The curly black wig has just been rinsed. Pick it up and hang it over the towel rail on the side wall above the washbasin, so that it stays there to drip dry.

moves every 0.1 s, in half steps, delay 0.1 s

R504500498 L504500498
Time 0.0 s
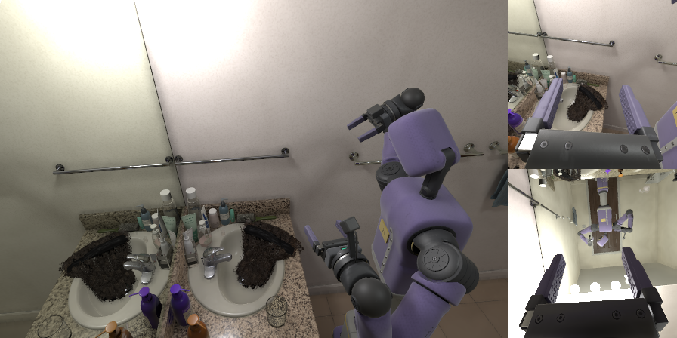C535 R572605440414550488515502401068e626624479 L535622362475507597597508524068e563671311

R498508502
R488522509500502500500
R473532527500506498500 L502498500
R458534552500510496500
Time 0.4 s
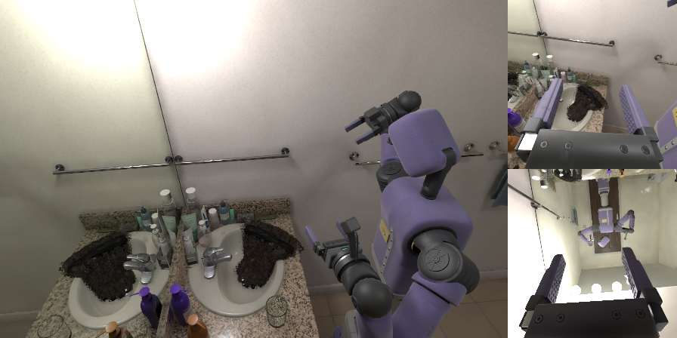C535 R570609442414550489514502401068e623626481 L535622362475507597597508524068e563671311

R451532560500510496500e369552518
R450532552500510496500e394554505 Le500500500
R456534548500510496500e448554499 Le500498500
R456542550500510496500e476564495
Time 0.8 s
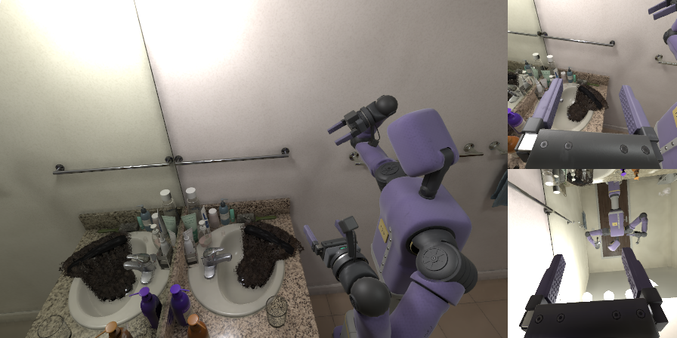C535 R558616454415553494508501400068e600638485 L534622362475507597597507524068e563671311

R451554554500510498500e486576491
R444566553500510498500e491582484
R442576549502510496500e507578482
R446582539502510496500e529570483
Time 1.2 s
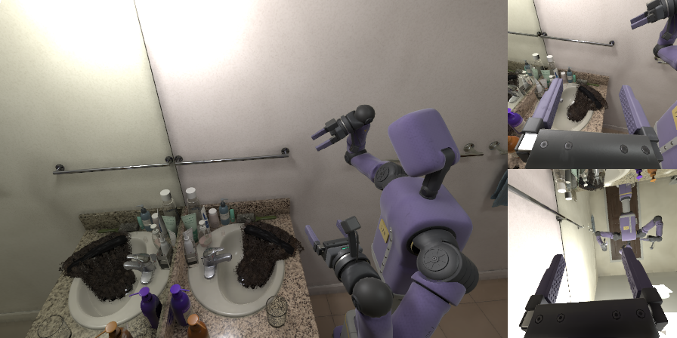C535 R547629465416554498502500400068e596654482 L535622362475507597597508524068e563671311

R452586532500508498500e539560480
R457588524500508498500e535556478
R463592518502508498500
R466598508502508496500
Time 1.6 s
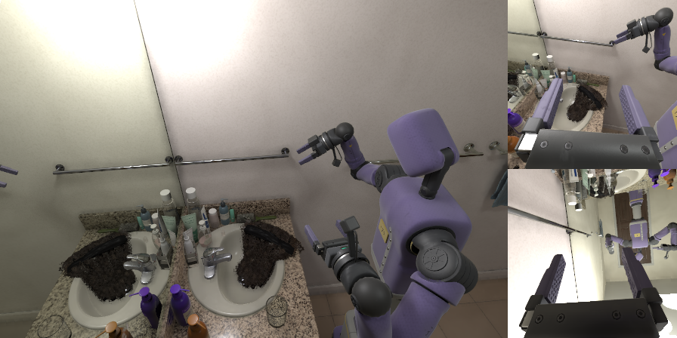C535 R535649472417556503496499400068e602668478 L535622362475507597597508524068e563671311

R470600501500510496500
R478602493500510496500
R487604487500510496500
R495604480500512496500
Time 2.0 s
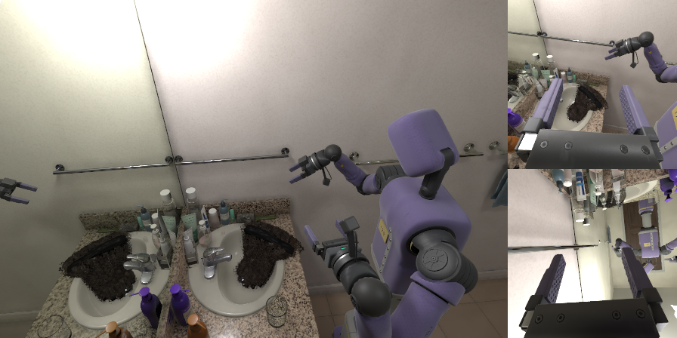C535 R529671472420559508489499401068e607680469 L535622362475507597597507524068e563671311

R503602478500514496500
R492598490500512494500
R473594511500512494500
R461594526500512496500
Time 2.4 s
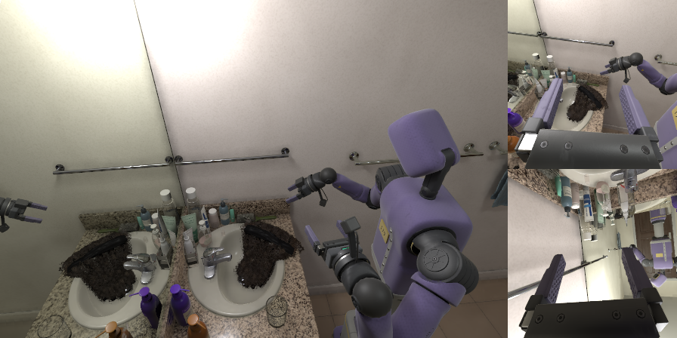C535 R526694470423562516480500402068e613689458 L535622362475507597597508524068e563671311

R457592530500512496500
R459588530500510496500
R463582528500510496500
R471566521500508496500
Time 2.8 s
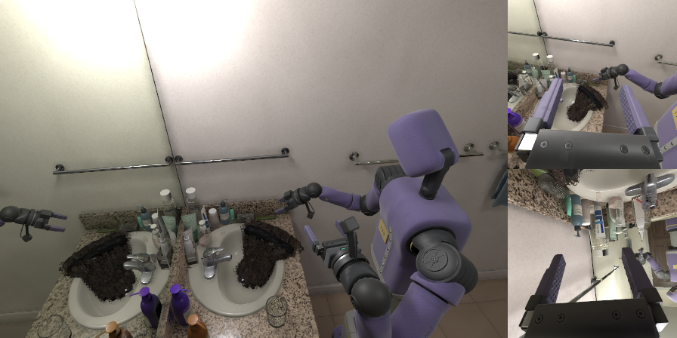C535 R516714476426564522472500404068e607693453 L535622362475507597597507524068e563671311

R481546515500506498500
R490524510
hold
R502498502
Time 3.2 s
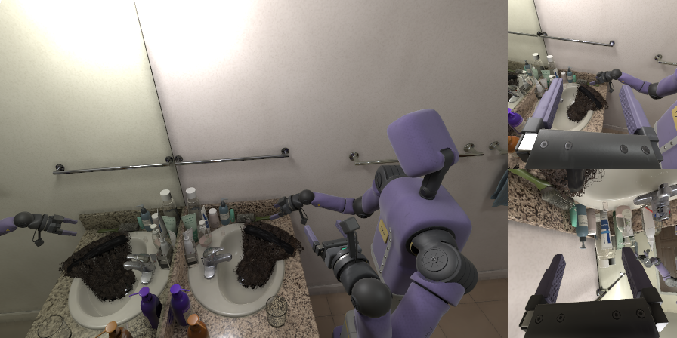C535 R512723479428565524468500405068e601694451 L535622362475507597597507524068e563671310

hold
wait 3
R504496500
hold
hold
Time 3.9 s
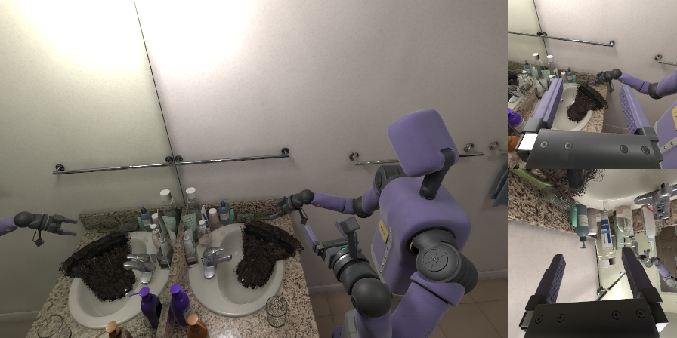C535 R512723479428565524468500405068e601693451 L535622362475507597597507524068e563671311

hold
R502504500 L502504500e504504494
R502516500e494516500 L502518500e511512483
R504532498e494530500 L504532498e515524477
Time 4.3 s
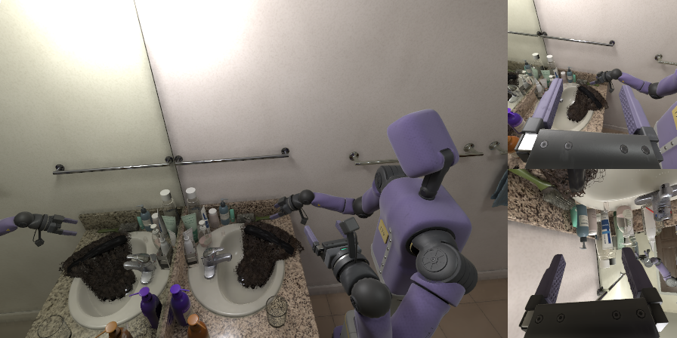C535 R512724479428565524468500405068e601694452 L535623362476507597597508524068e563671310

R504544498e494538500 L504544498e517534477
R502546500e494540500 L502548498e517538481
R502544500500502500500e494540500 L502546498e511536485
R502538500e494540500 L502540500e505534488
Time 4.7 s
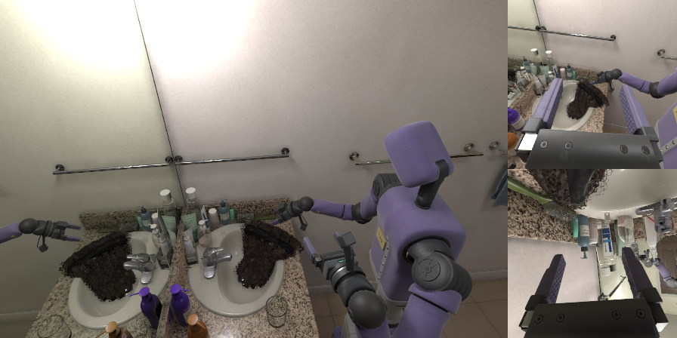C535 R512734479428565524468500405068e601701451 L535633362475507597597507524068e568679305

R502538500e494540502 L504538500e503532488
R502540500e496540502 L504540500e505534488
R504538498e496540500 L504538500e505532488
R504534498e496540500 L504536498e505530488
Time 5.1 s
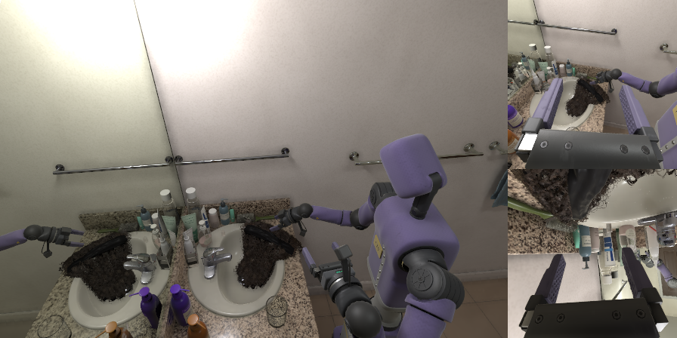C535 R512743479428565525468500405068e600711452 L535642362475507597597507524068e569686302

R502526500e496538502 L504528498e501522486
R502512500e494524504 Le499508488
Re496508502
R502498500
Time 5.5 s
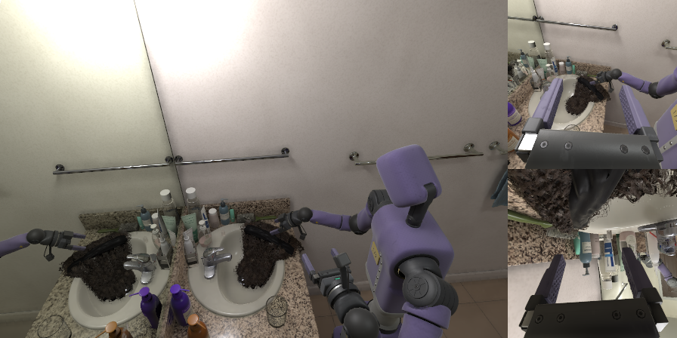C535 R512748479429565525468500405068e601718452 L535647362475507597597507524068e570691299

hold
hold
R498510502500498500500
R492522504502496498493
R482538509504494496500
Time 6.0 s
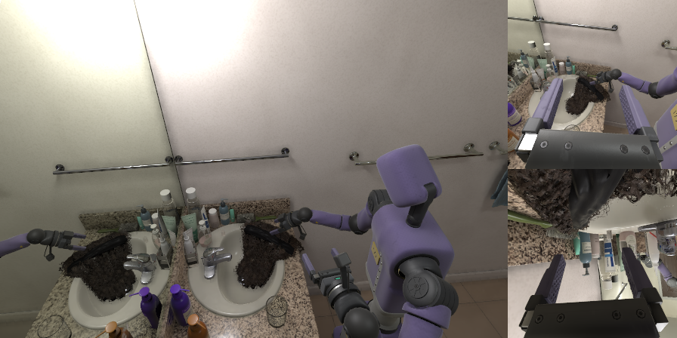C535 R512749479428565524468500405068e600718452 L535647362475507597597507524068e570691299

R477552511504494496494
R480550509504496498500
R488540507502496498500 L504500500
R494534502502498498500
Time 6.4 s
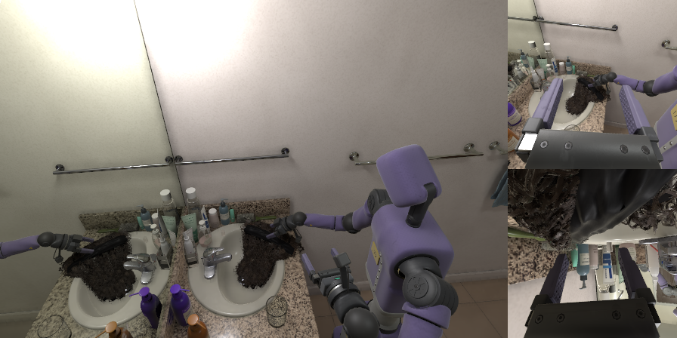C535 R507759481429567524472504404060e593717453 L535647362475507597597507524068e570691299

R498530502
R498526500
R500520500
R502512500500500500497
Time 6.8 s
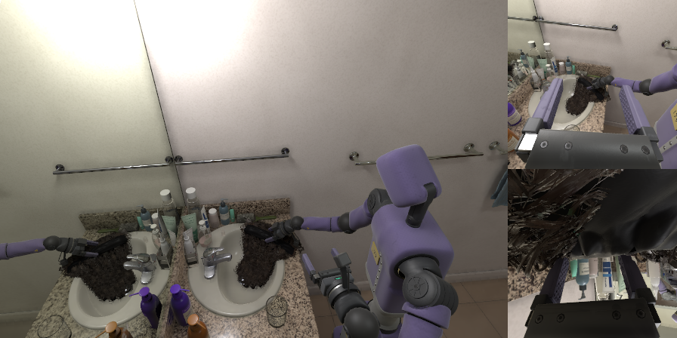C535 R506766482430567523473505404060e589716452 L535647362475507597597507524068e571691299

R502504498500500500507
R502502496498500500509
R502502496498498498490
R502502496498498498490
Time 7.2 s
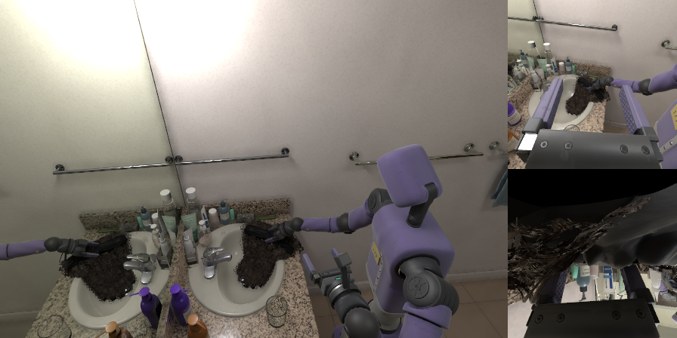C535 R506767483429566524472505404058e588716452 L535647362475507597597508524068e570691299

R502502496498500500490
R502504496498500500490
R502504496498498500490
R500506494498498498490
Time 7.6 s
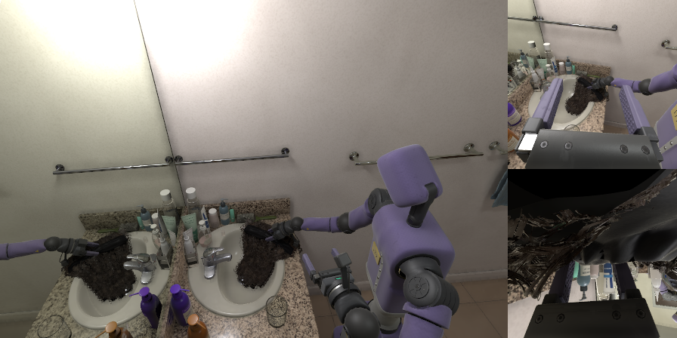C535 R506767483429566525472506404043e588716452 L535647362475507597597508524068e570691299

R500508494498500498490
R502510494496500498490
R502510494496498498500
R502510496496498498493
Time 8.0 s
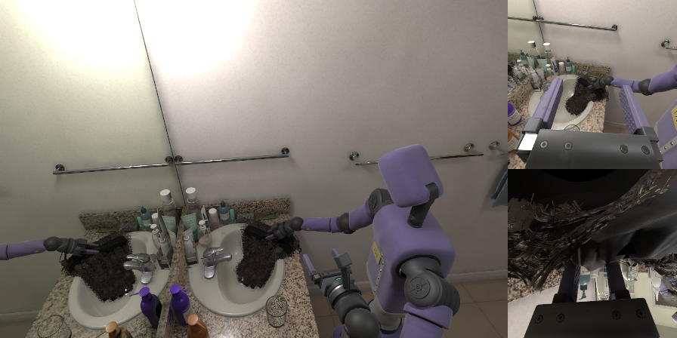C535 R506766483429566525472506404028e588716452 L535647361475507597597507524068e570691299

hold
hold
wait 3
R502500502500500500500
hold
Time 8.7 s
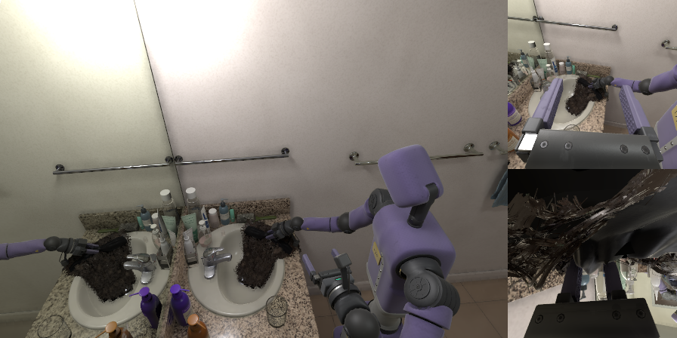C535 R505766483429566524472506404024e588716452 L535647361475507597597507524068e570691299

hold
R502502498
hold
hold
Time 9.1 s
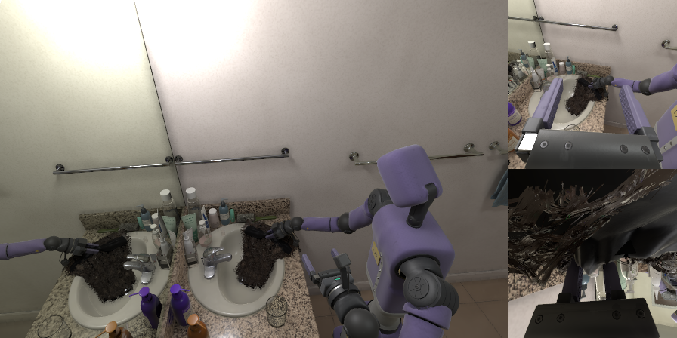C535 R505766483429566525472506404022e589716452 L535647362475507597597507524068e570691299

R502502498498500500490
R502502498498500500490
R502502498498500500490
R502502498500500500491
R502504498500500498492
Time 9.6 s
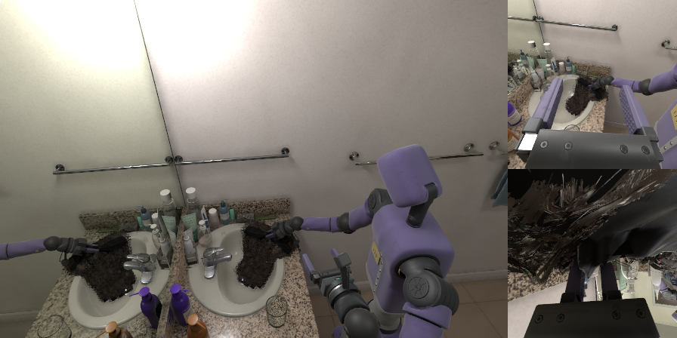C535 R505766483429566525472506404017e589716452 L535647362475507597597507524068e570691299

R502504498498498498492
R502504498498498500493
R502504498498500500493
R502504498498500498493
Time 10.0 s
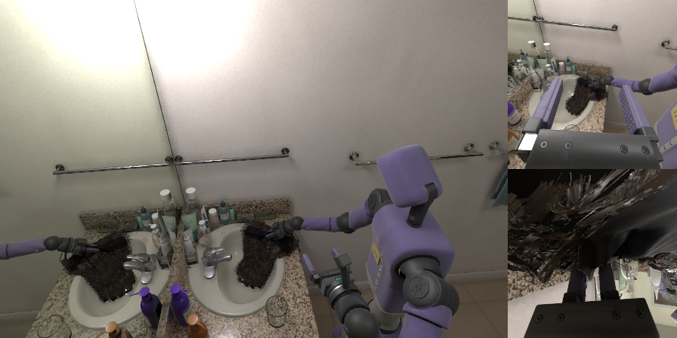C535 R505766483429566525473506404013e589716452 L535647362475507597597507524068e570691299

hold
hold
R504504498500500500511
hold
R502504498
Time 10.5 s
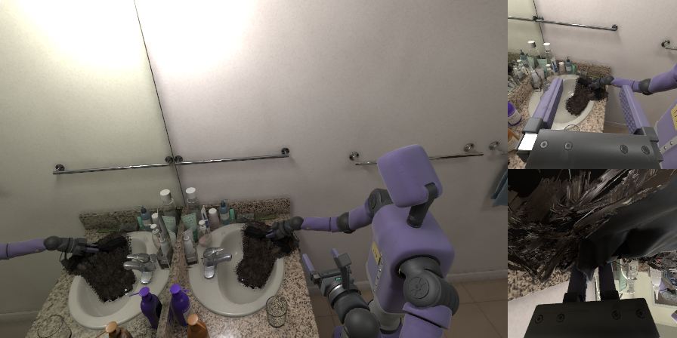C535 R505766483429566525472506404013e589716452 L535647362475507597597507524068e570691299

hold
hold
hold
R502498500
R504488500
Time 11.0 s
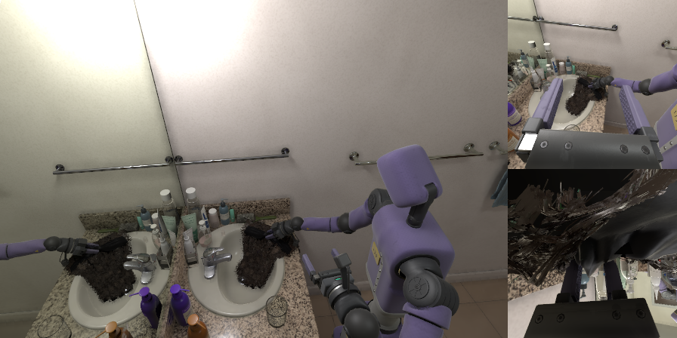C535 R505766483429565525472506404024e589716452 L535647361475507597597507524068e570691299

R504484500
R502488500
hold
hold
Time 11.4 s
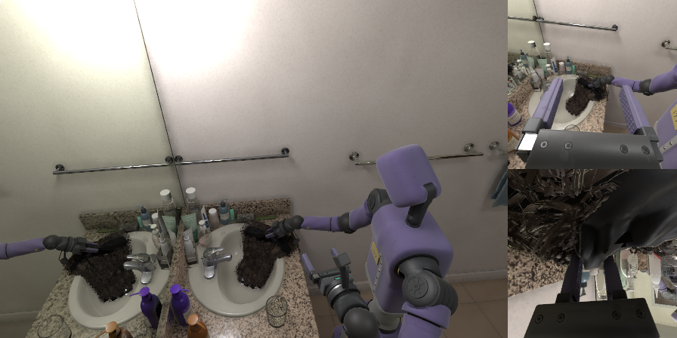C535 R505764483429566525472506404024e590716452 L535647362475507597597507524068e570691299

R504498498500500500490
R504498500500500500490
R502498500500500500490
R502498500500500500492
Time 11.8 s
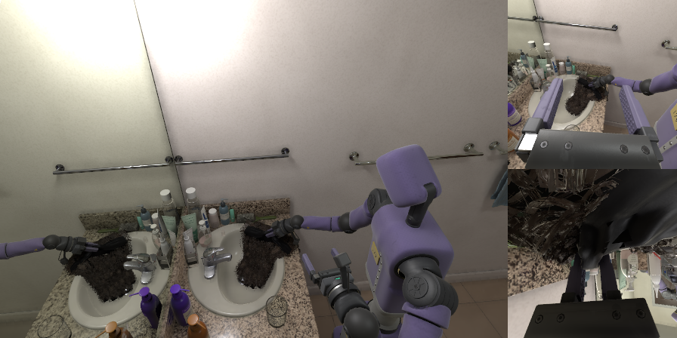C535 R505764483429566525472506404015e590716452 L535647362475507597597507524068e571691299

R502498498500500500492
R502498498500500500494
R502498498500500500495
R502498500500500500495
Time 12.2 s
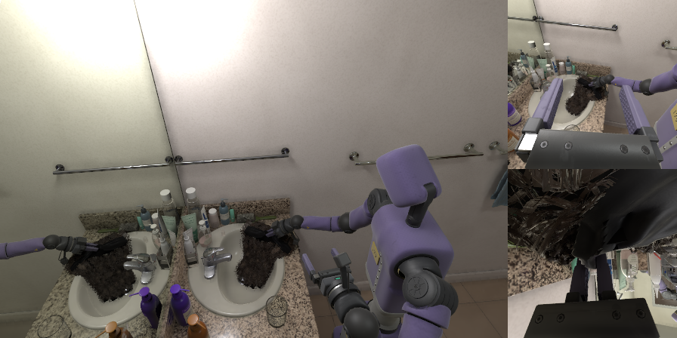C535 R505764483429566525472506404009e590716452 L535647362475507597597507524068e571691299

hold
hold
R504498498
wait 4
R502496500 L504496500
